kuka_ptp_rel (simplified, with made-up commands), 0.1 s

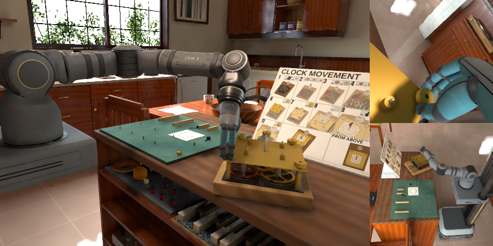R joints -4 85 -87 74 46 84 84, 368 -360 98, -2 -1 -100, -88 -48 2, 17, tips 11 23 105, 20 54 105, 4 52 106. Torso joints 595. Base. Camera -99 -719 323, 65 71 -26, 74 -67 1

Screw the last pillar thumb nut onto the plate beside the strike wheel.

PTP_REL {A1 -1.04, A2 -0.64, A3 -0.21, A4 1.54, A5 -0.34, A6 -1.40, A7 -2.32}
GRIP(19.2)
SET_thumb({thumb_x -0.4, thumb_y -1.3, thumb_z 0.0})
SET_middle({middle_x 0.0, middle_y 1.2, middle_z 0.3})
